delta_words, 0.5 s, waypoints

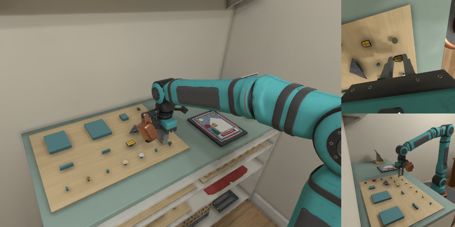R 11 576 678, 0 100 0, 59 0 -81, 25. Camera 1417, 4 55 83, 100 -8 0

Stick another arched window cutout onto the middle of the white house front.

R right 164 up 4 away 119 tipaway 0 close 3
